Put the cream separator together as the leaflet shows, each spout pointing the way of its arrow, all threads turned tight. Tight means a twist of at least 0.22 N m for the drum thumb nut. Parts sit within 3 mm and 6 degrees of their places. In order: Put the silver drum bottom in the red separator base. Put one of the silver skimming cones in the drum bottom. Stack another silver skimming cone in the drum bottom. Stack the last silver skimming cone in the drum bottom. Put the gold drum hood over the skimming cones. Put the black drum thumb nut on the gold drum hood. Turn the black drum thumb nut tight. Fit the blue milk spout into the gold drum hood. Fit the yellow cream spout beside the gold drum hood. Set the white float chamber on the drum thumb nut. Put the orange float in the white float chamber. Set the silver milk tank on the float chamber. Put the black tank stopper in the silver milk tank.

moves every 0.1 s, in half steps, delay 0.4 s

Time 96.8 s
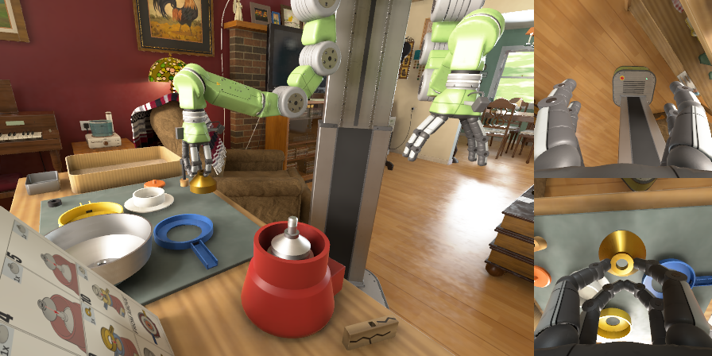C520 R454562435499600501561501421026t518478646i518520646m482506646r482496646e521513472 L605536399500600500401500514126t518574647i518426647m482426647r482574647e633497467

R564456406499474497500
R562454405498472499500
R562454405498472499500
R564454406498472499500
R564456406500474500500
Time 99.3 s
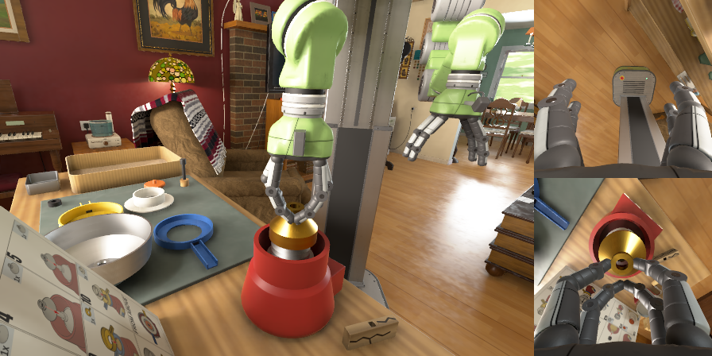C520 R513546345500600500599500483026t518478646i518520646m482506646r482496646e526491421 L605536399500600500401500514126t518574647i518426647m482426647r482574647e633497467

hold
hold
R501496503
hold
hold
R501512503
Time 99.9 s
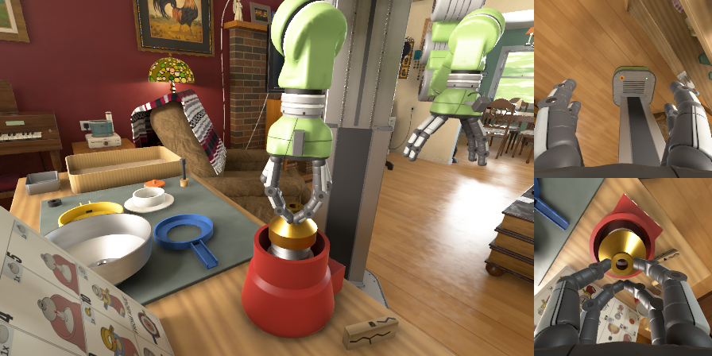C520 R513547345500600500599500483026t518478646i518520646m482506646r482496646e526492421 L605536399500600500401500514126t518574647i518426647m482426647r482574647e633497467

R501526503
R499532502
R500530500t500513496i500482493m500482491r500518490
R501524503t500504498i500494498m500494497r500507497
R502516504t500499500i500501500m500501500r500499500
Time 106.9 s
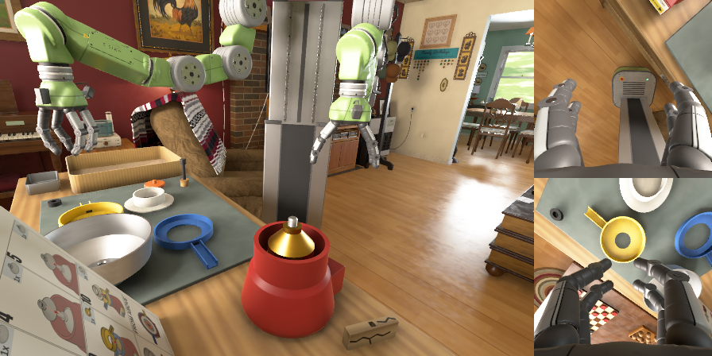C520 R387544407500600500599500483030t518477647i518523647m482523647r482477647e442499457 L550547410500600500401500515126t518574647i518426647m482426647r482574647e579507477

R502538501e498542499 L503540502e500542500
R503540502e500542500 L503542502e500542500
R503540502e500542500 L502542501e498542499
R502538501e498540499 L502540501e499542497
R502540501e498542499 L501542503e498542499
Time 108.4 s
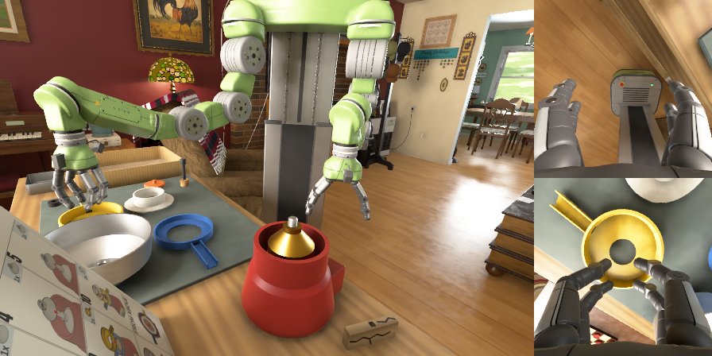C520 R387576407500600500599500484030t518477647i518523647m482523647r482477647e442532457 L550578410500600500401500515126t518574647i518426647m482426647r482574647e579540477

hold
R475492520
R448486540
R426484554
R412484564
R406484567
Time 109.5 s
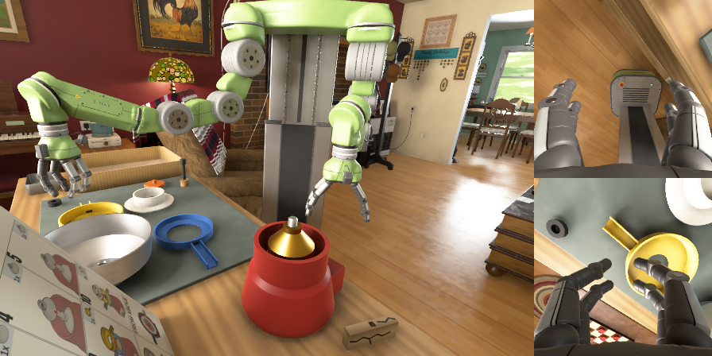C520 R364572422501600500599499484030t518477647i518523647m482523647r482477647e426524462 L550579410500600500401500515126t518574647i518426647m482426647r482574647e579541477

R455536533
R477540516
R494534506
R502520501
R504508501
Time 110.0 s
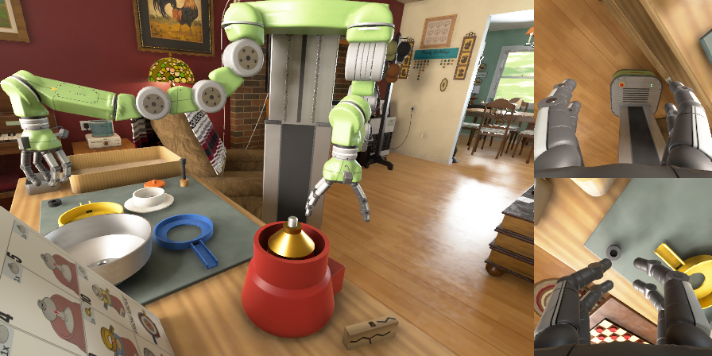C520 R342574438501600500599499484030t518477647i518523647m482523647r482477647e412516466 L550579410500600500401500515126t518574647i518426647m482426647r482574647e579541477

R503502502499498502500
hold
hold
hold
hold
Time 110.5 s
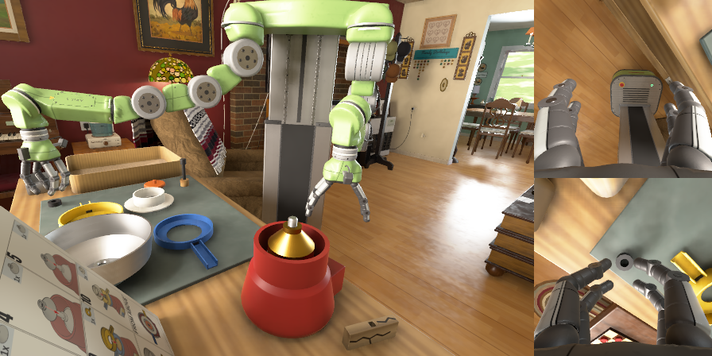C520 R340581439500600500599500484030t518477647i518523647m482523647r482477647e412517467 L550579410500600500401500515126t518574647i518426647m482426647r482574647e579541477

hold
R504496501
hold
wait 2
R505522503
R508544505t500503500i500497500m500497500r500503500
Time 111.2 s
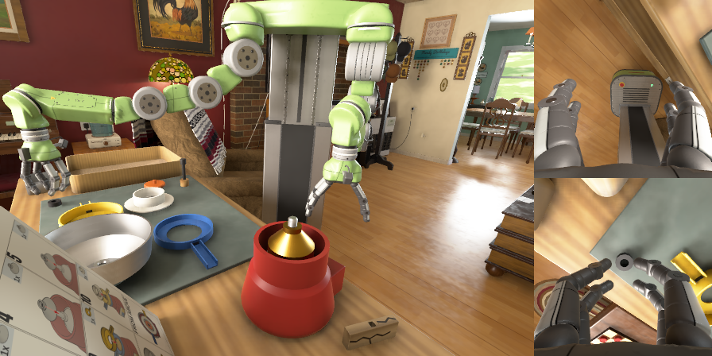C520 R340580439500600500599500484030t518477647i518523647m482523647r482477647e412518467 L550579410500600500401500515126t518574647i518426647m482426647r482574647e579541477

R509546504t500506500i500495500m500495500r500505500
R505534503i500495500m500495500r500505500
R502518501t500506500i500495500m500495500r500505500
Rt500506500i500495500m500495500r500505500
Rt500506500i500495500m500495500r500505500
R503498502t500506500i500495500m500495500r500505500
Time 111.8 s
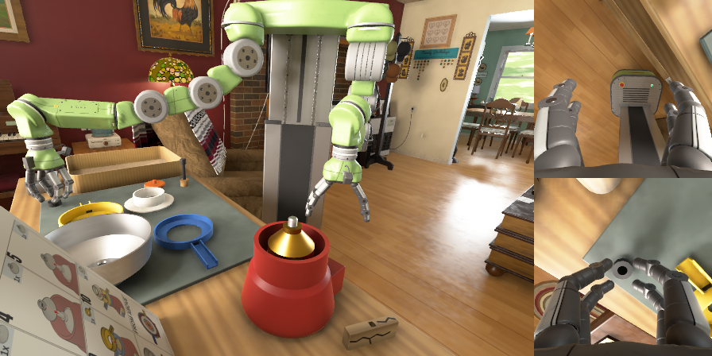C520 R341589439500600500599500484023t518481647i518520647m482520647r482480647e413521467 L550579410500600500401500515126t518574647i518426647m482426647r482574647e579541477

Rt500502499i500499499m500499499r500501499
Rt500507497i500490496m500490496r500510496
Rt500513493i500481491m500480491r500519491
Rt500517492i500475488m500475488r500525488
R504492501i500478489r500522489
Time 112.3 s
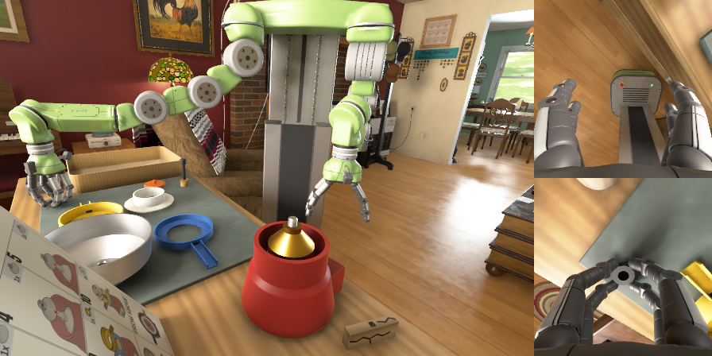C520 R341590439500600500599500484012t518488647i518515647m482515647r482485647e413521467 L550579410500600500401500515126t518574647i518426647m482426647r482574647e579541477

R506468499r500522489
R512442496t498513493
R532438480500496500500
R560450463500486500500
R583460447501468498500
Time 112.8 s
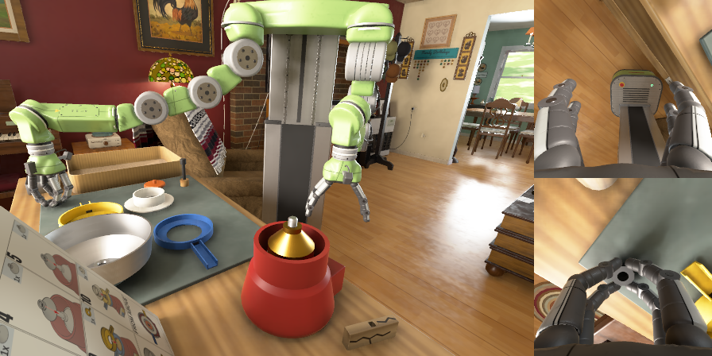C520 R341590439500600500599500484003t520492645i518511645m482510645r482489645e413521467 L550579410500600500401500515126t518574647i518426647m482426647r482574647e579541477

R599464436501450498500
R607466431501438498500
R609468433501434498500
R607468436501432498500
R604468439501430498500
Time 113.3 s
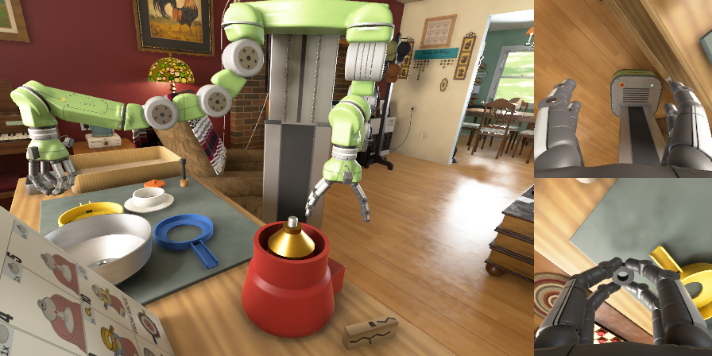C520 R357575428499600500600501506003t520492645i518511645m482510645r482489645e425526463 L550579410500600500401500515126t518574647i518426647m482426647r482574647e579541477

R600470442499428497500
R599472443499430497500
R597472447501430498500
R596472448501430498500
R592472450501430498500
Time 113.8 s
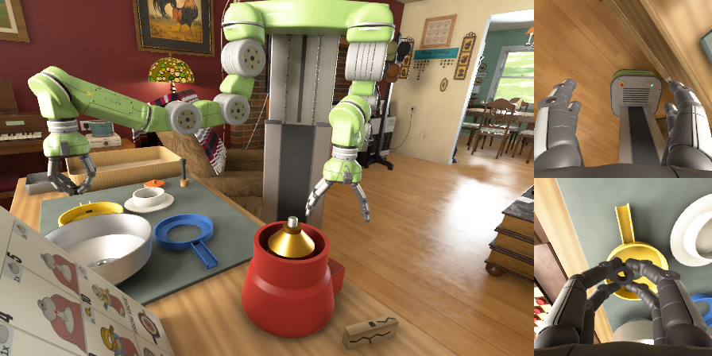C520 R385567411499600500577501564003t520492645i518511645m482510645r482489645e442526459 L550579410500600500401500515126t518574647i518426647m482426647r482574647e579541477

R592472450499430497500
R591472452499432497500
R590472454500432500500
R589472455500432500500
R591474457501432498500
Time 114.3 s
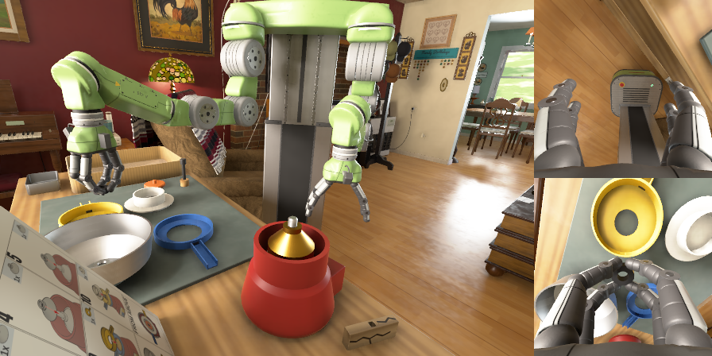C520 R408561398499600500528500596003t520492645i518511645m482510645r482489645e454520456 L550579410500600500401500515126t518574647i518426647m482426647r482574647e579541477

R592472455499432497500
R591472457498432499500
R592472458498432499500
R595472457498432499500e531482470
R596470455498430499500e532484466
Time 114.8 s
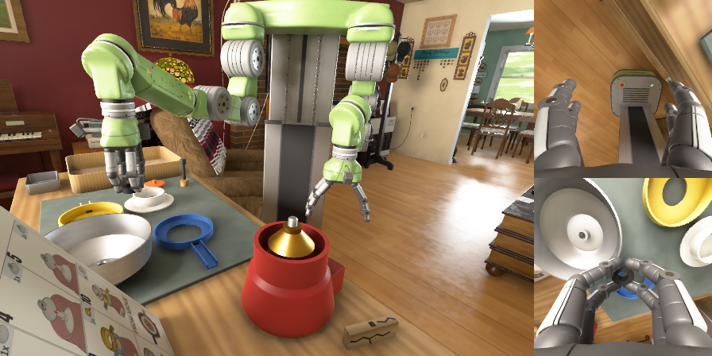C520 R434553384500600501459499591003t520492645i518511645m482510645r482489645e464513451 L550579410500600500401500515126t518574647i518426647m482426647r482574647e579541477

R598472457500432500500e533480464
R601470456501432498500e537474462 Le500500500
R603470455499432497500
R608468456498432499500
R612468456498432499500 L501498503
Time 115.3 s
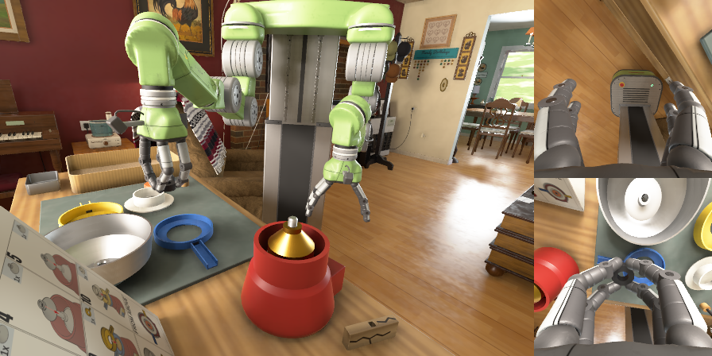C520 R457546373499600500416499554003t520492645i518511645m482510645r482489645e473507444 L550579410500600500401500515126t518574647i518426647m482426647r482574647e579541477

R613466455498436499500e550472454
R613468455498440499500
R611484458498452499500
R602504464498468499500
R577528474498484499500
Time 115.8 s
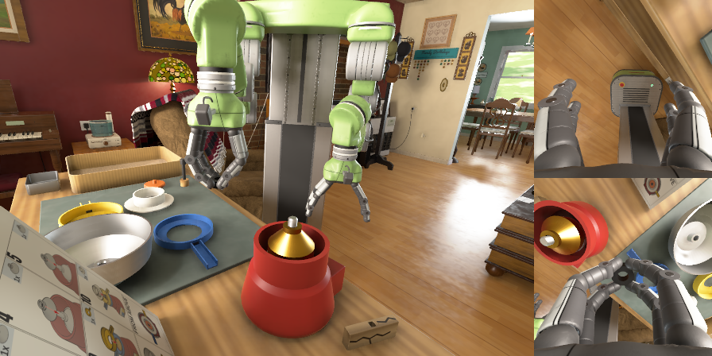C520 R486539360499600501400499492003t520492645i518511645m482510645r482489645e485497433 L550579410500600500401500515126t518574647i518426647m482426647r482574647e579541477

R548542481
R522542493
R503532499
R496518502
hold
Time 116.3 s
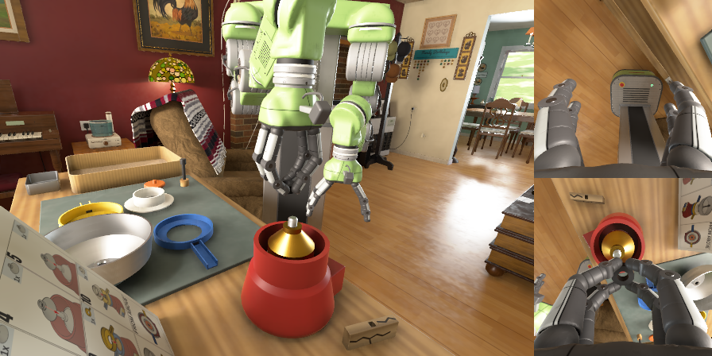C520 R512540351499600501408499461003t520492645i518511645m482510645r482489645e497495423 L551579410500600500401500515126t518574647i518426647m482426647r482574647e579541477

R499498502498500499500
hold
hold
hold
hold
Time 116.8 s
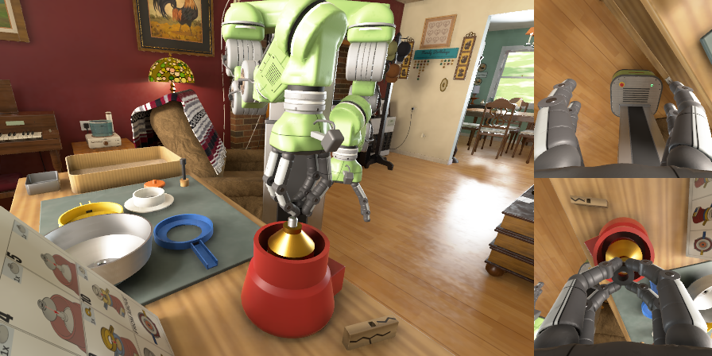C520 R514546350500600500408500461003t520492645i518511645m482510645r482489645e498499423 L550579410500600500401500515126t518574647i518426647m482426647r482574647e579541477

hold
hold
hold
R495500504
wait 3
R496512507
R495526508
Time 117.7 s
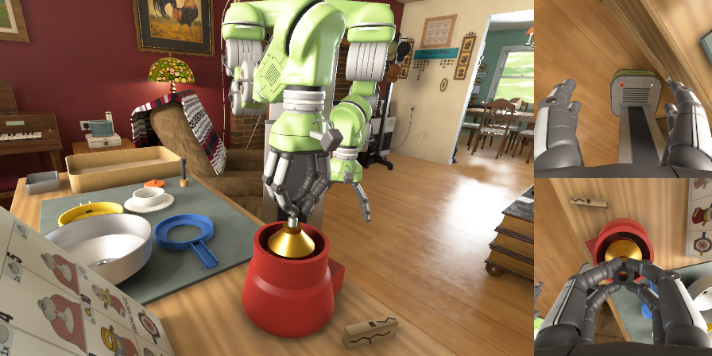C520 R513546350500600500408500461003t520492645i518511645m482510645r482489645e497500424 L550579410500600500401500515126t518574647i518426647m482426647r482574647e579541477

R496528507
R498520506
R499510504
hold
hold
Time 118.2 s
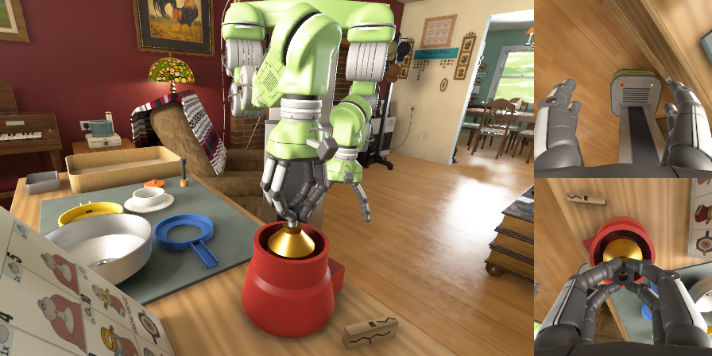C520 R513550351500600500408500461003t520492645i518511645m482510645r482489645e497503425 L551579410500600500401500515126t518574647i518426647m482426647r482574647e579541477

hold
R499500504500528500500
R501500503500560500500
R501500503500586500500
R499500502500604500500
R501500503501612498500
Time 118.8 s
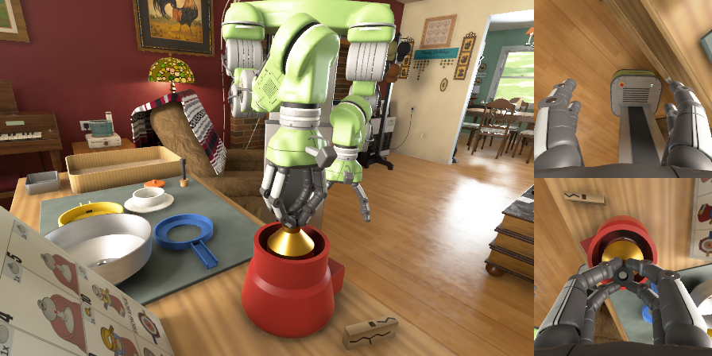C520 R513551351500600500407500463003t520492645i518511645m482510645r482489645e497505425 L551579410500600500401500515126t518574647i518426647m482426647r482574647e579541477

R501500503501614498500
R499500502500614500500
R499500502500614500500
R499500502500614500500e503508492
R499498502500614500500
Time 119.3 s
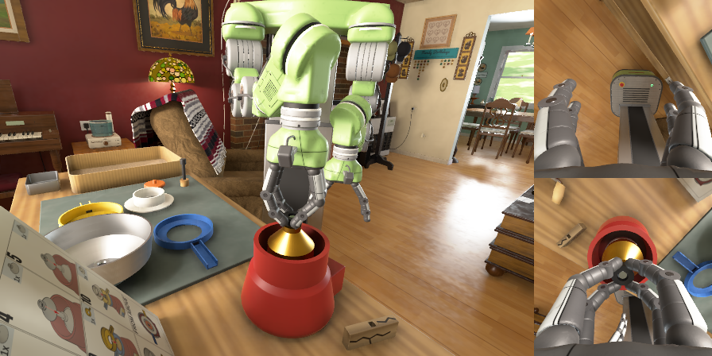C520 R513551351500600500413500549003t520492645i518511645m482510645r482489645e497509423 L551579410500600500401500515126t518574647i518426647m482426647r482574647e579541477

R499498502500614500500
R497500501500614500500
R497500501502614501500
R497498501502614501500
R497498501499614502500
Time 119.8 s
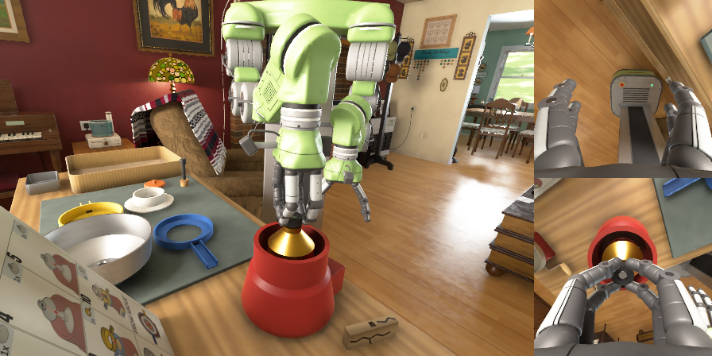C520 R513552350500600500511500599003t520492645i518511645m482510645r482489645e497513422 L551579410500600500401500515126t518574647i518426647m482426647r482574647e579541477

R496498502499614502500
R496500502500614500500
R496500502500614500500
R495500504500614500500
R495500504500614500500
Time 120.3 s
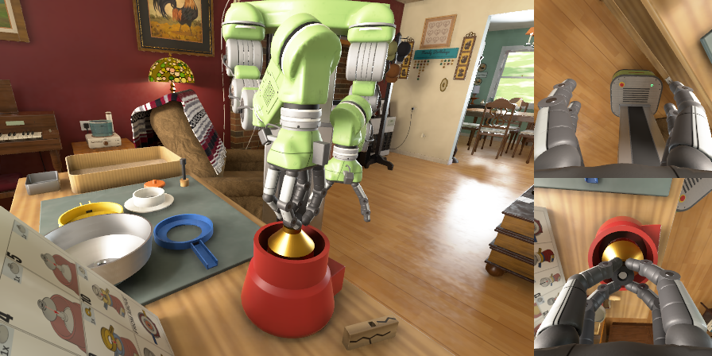C520 R513552350500600500592500539003t520492645i518511645m482510645r482489645e498517421 L551579410500600500401500515126t518574647i518426647m482426647r482574647e579541477

R495500504502614501500
R495500504502612501500
R495500504499612502500
R495500504499614502500
R496500507500614500500
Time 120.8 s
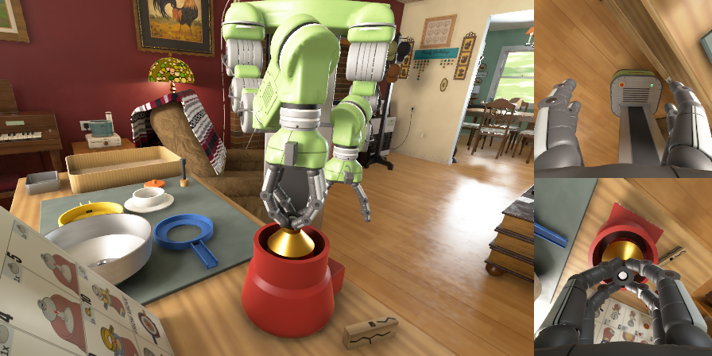C520 R513552350500600500585500447003t520492645i518511645m482510645r482489645e497517421 L551579410500600500401500515126t518574647i518426647m482426647r482574647e579541477

R496500507500612500500r500521490
R497500505500596500500t499506496i500487494m500487494r500513494
R497500505500574500500t499493500i500502499m500503499r500498499
R497500505502542501500t499484501i500513501m500514501r500487501
Rt499484502i500515502m500515502r500486502
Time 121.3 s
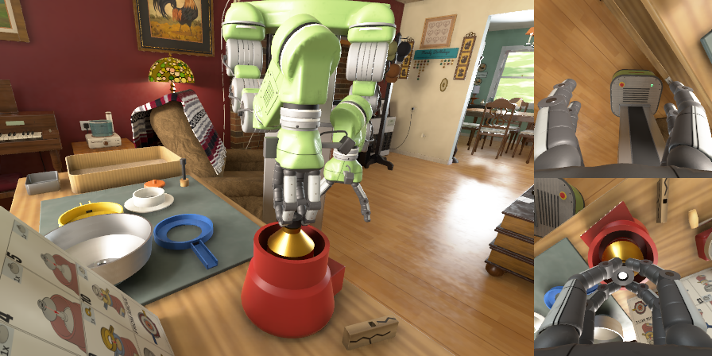C520 R513552350500600500485500401003t520492645i518511645m482510645r482489645e497517421 L551579410500600500401500515126t518574647i518426647m482426647r482574647e579541477

Rt498486502i500515502m500515502r500485502
Rt499495501i500507501m500506501r500494501
R501496503498494499500t499500500i500501500m500501500r500499500
R501498503498472499500
R501498503500444500500
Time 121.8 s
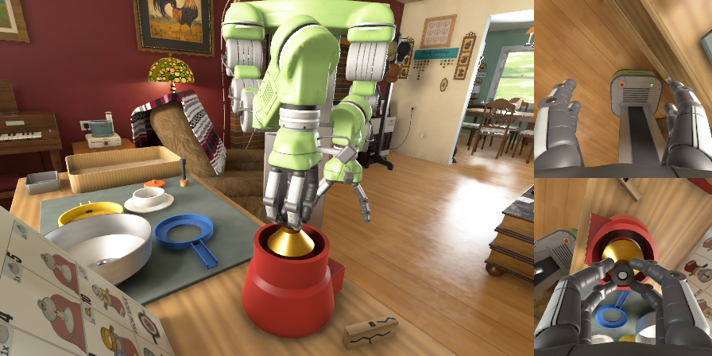C520 R512552351499600500452500412030t519476646i518523646m482522646r482478646e497517421 L550579410500600500401500515126t518574647i518426647m482426647r482574647e579541477

R499498502500416500500i500499500
R501498503500398500500
R499498504500392500500
R499498502500390500500
R499498502500388500500
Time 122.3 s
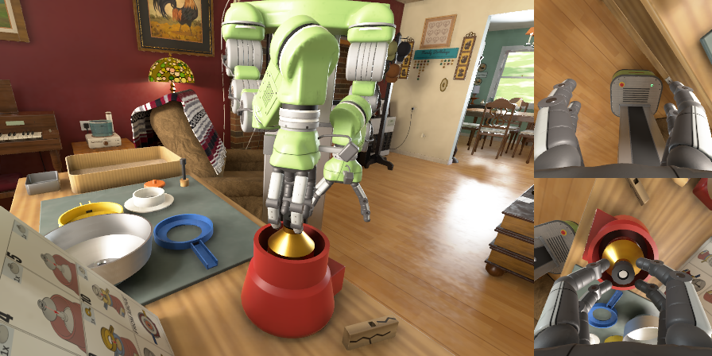C520 R513552350500600500489500401036t518474647i518526647m482526647r482474647e497516421 L550579410500600500401500515126t518574647i518426647m482426647r482574647e579541477

R499498502500388500500
R499498502500390500500
R498498503500390500500
R499498504500390500500
R501498503500388500500
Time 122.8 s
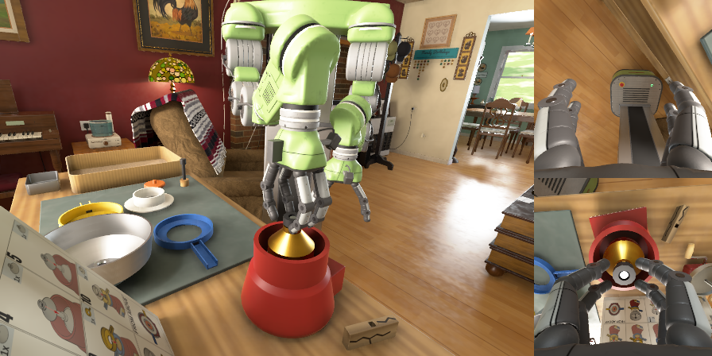C520 R513552350500600500579500439035t518475647i518525647m482525647r482475647e497512423 L551579410500600500401500515126t518574647i518426647m482426647r482574647e579541477

R501498503500388500500
R499498502500388500500
R499498502500390500500
R501498503500390500500
R501498503500388500500
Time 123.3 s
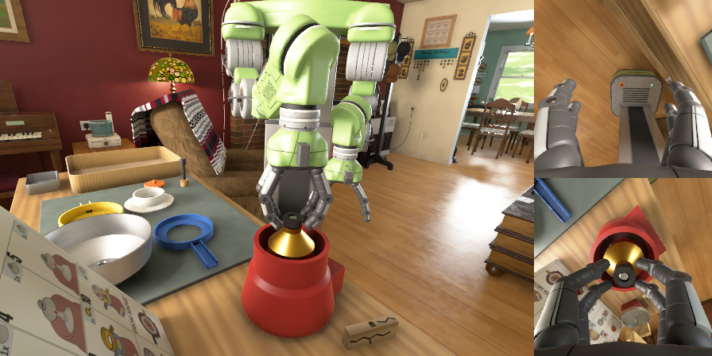C520 R513552350500600500593500538035t518475647i518525647m482525647r482475647e497507424 L550579410500600500401500515126t518574647i518426647m482426647r482574647e579541477

R501498503500390500500
R498498503498390499500e499494502
R498498503498390499500e498506499
R498498503500388500500e499502497
R501498503500388500500e501498498
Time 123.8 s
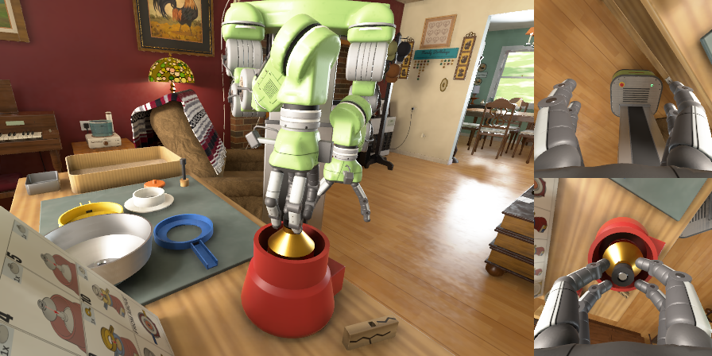C520 R513552350500600501525499597035t518475647i518525647m482525647r482475647e497502425 L550579410500600500401500515126t518574647i518426647m482426647r482574647e579541477

R501498503500388500500e501502498
R499500504500388500500t500503500i500497500m500497500r500503500e499502497
R498498503500388500500t500505500i500495500m500495500r500506500e498500499
R499498502500392500500t500505500i500495500m500495500e498500499
R499498502500408500500t500505500i500495500m500495500r500506500e499504497
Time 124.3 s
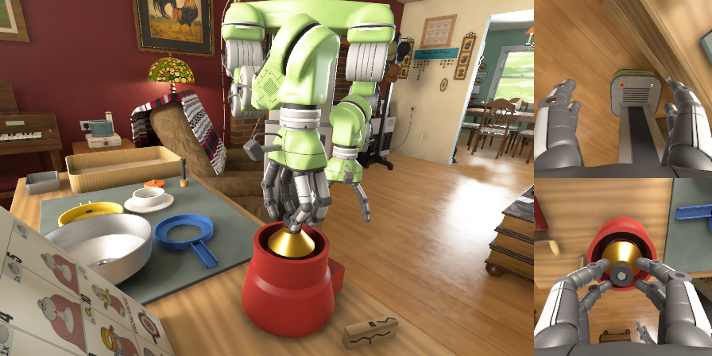C520 R513552351500600500422500563035t518475647i518525647m482525647r482475647e497502425 L550579410500600500401500515126t518574647i518426647m482426647r482574647e579541477

R499498502500428500500t500505500i500495500m500495500r500506500
R498498503500460500500t500505500i500495500m500495500r500506500
R499498504501486498500t500501500i500495500m500495500r500506500
Rt500499500i500495500m500495500r500506500
Ri500495500m500495500r500506500
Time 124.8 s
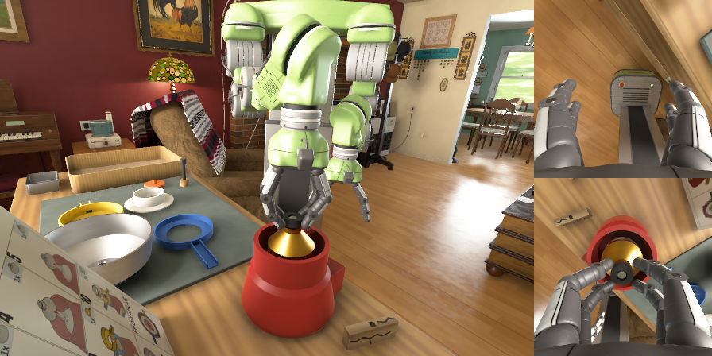C520 R513552351499600500402499479021t518482647i518519647m482519647r482482647e497502425 L550579410500600500401500515126t518574647i518426647m482426647r482574647e579541477

Ri500500499m500495500r500501499
Rm500494500
R499500502498504499500t500504499i500493498m500495498r500508497
R499500502497528501500t500510496i500484494m500487493r500518493
R501500503499556502500t500513495i500480492m500484491r500521491
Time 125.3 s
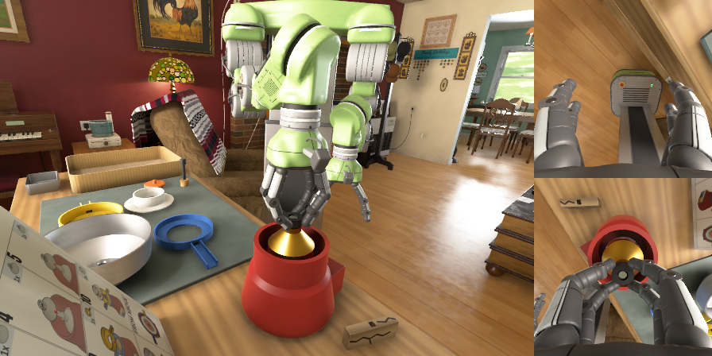C520 R513552351500600501404500473017t518482647i518515647m482513647r482487648e497502425 L551579410500600500401500515126t518574647i518426647m482426647r482574647e579541477

R501500503500582500500r500518492
R499500502500600500500t500512495i500481492m500489495
R499500502500610500500t500513495i500479491m500488495r500516493
R499500502500610500500t500514494i500477489m500486494r500518491
R499500502500610500500t500516493i500475488m500484492r500520490
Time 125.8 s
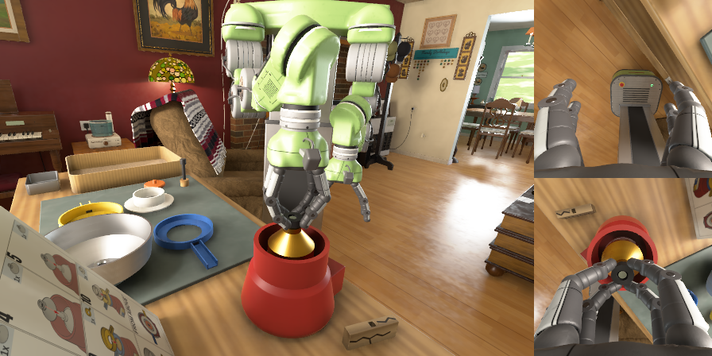C520 R513552351500600500400500501013t518485646i518513646m482507644r482492646e497505425 L550579410500600500401500515126t518574647i518426647m482426647r482574647e579541477

R499500502500610500500t499516493
R497500501500612500500
R497500501500612500500m500486493
R496500502500610500500
R496500502500610500500e499502497
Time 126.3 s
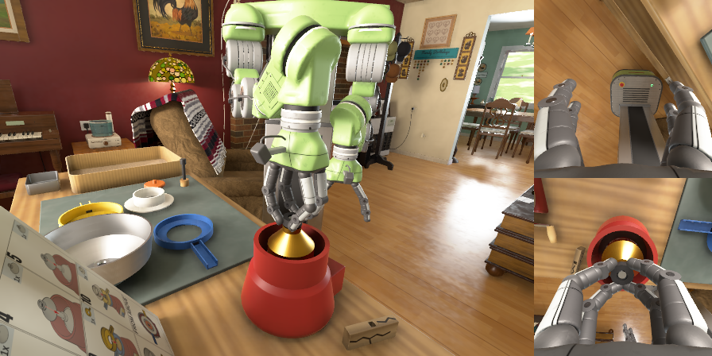C520 R513552351500600500448500585012t519485646i518513646m482505644r482494645e497510423 L551579410500600500401500515126t518574647i518426647m482426647r482574647e579541477

R496500502500610500500e500494500
R496500502500610500500
R496500502500612500500e499504497
R498500503500612500500e501500498
R498500503500610500500t499517492i501475487m501487494r501517491e501500498
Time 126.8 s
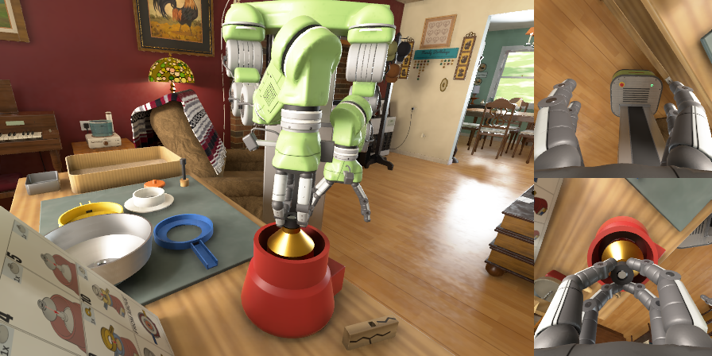C520 R513552350500600500546500589012t519485646i518513646m482505644r482494645e497512422 L551579410500600500401500515126t518574647i518426647m482426647r482574647e579541477

R498500503500610500500e501502498
R497500505500612500500e500500500
R497500505500612500500e500498500
R498500503500610500500e501500498
R498500503500610500500e501500498
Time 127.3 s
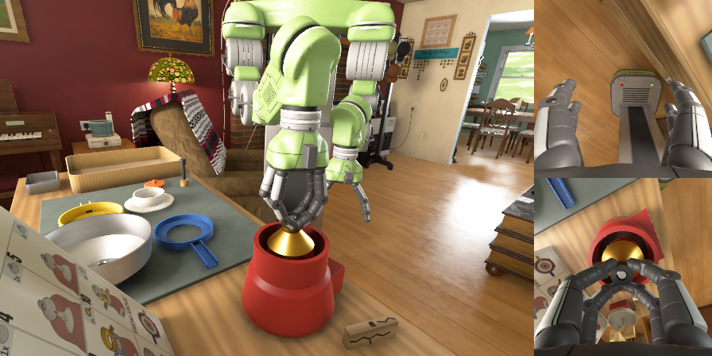C520 R513552350500600500600500506012t519485646i518513646m482505644r482495645e497513422 L551579410500600500401500515126t518574647i518426647m482426647r482574647e579541477

R498500503500612500500e501500498
R499500504500612500500i501474487m501488494r501516492
R499500504500612500500
R499500504500608500500t499513495i501480491m501491496r501512494
R499500504500592500500t500504498i500493497m500497498r500504498
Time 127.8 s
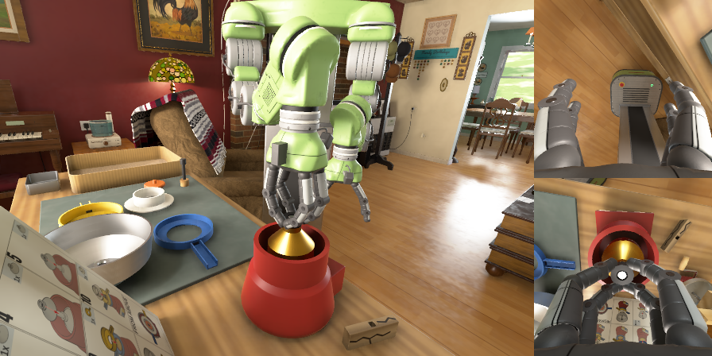C520 R513552350500600500547500412012t519485646i518513646m482505644r482495645e497513422 L551579410500600500401500515126t518574647i518426647m482426647r482574647e579540477

R499500504500570500500t500499500i500501500m500501500r500499500
R499500504500540500500t500499500m500501500r500499500
Rt500498500i500501500m500501500r500499500e502484501
Rt500498500i500501500m500502500r500498500e499482502
Rt499494500i500505500m500508500r500492500e502486501
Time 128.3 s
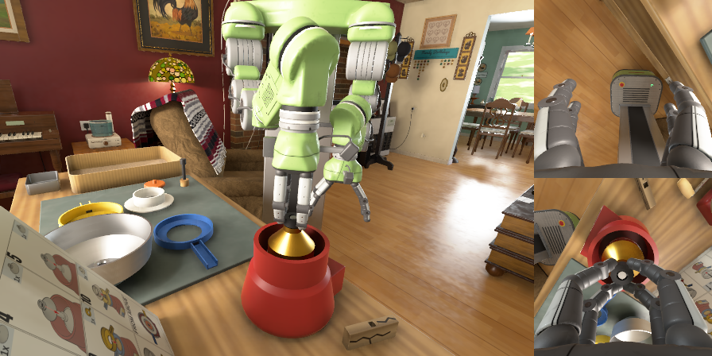C520 R513552350500600500466500406014t519485646i518514646m482506644r482494645e497517421 L550579410500600500401500515126t518574647i518426647m482426647r482574647e579540477

R501500503500500500500t499489500i500510500m500519501r500481500
Ri500511500m500522502r500478501
Rt500496500i500507500r500485501
R499496502500490500500t500502500i500501500m500505501r500496501
R499496502500464500500m500498500r500502500
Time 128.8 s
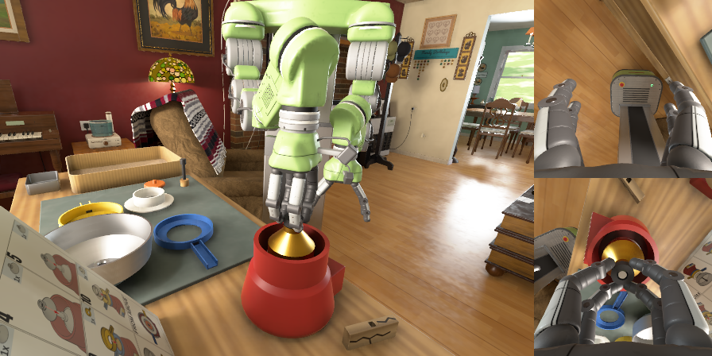C520 R513553351500600500455500410027t519477646i518520646m482514645r482486645e497517422 L550579410500600500401500515126t518574647i518426647m482426647r482574647e579540477

R498496503500434500500r500503500
R498496503500408500500
R501496503500394500500m500499500
R501496503500390500500
R498498503500390500500
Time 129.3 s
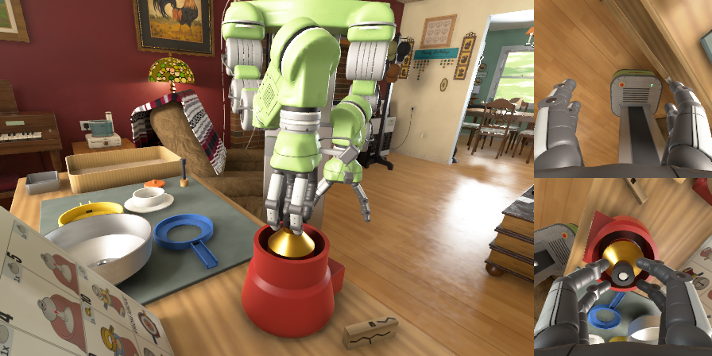C520 R513553350500600500473500404035t519475646i518526646m482527646r482474646e497515422 L551579410500600500401500515126t518574647i518426647m482426647r482574647e579540477

R499498502500388500500
R499498502500388500500
R499498502500388500500
R498498503500386500500
R499498502500386500500
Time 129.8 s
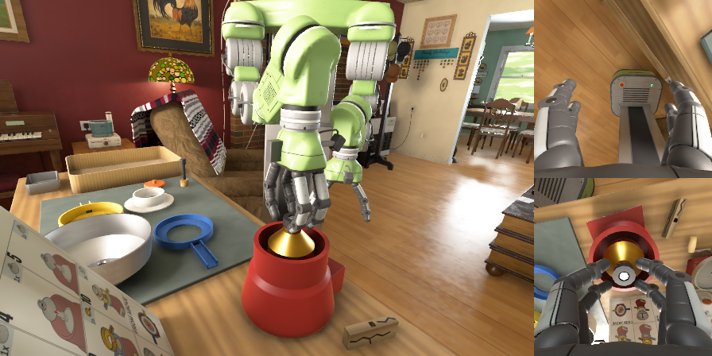C520 R513552350500600500573500431034t519475646i518525646m482526646r482475646e497511423 L551579410500600500401500515126t518574647i518426647m482426647r482574647e579540477

R499498502500388500500
R499498502500388500500
R501498503500388500500
R501498503500388500500
R501498503500388500500e500490500
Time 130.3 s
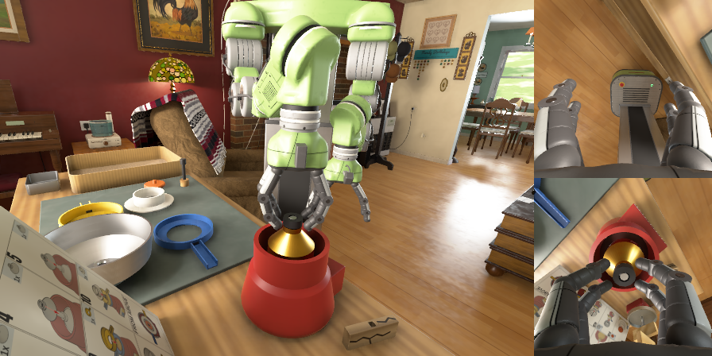C520 R513552350500600500598500519034t519475646i518525646m482526646r482475646e497506424 L550579410500600500401500515126t518574647i518426647m482426647r482574647e579540477

R499498502501388498500
R499498502500388500500e498498499
R499498502498388499500e500506500
R499500504500388500500e500504500
R499498504500388500500e501498498
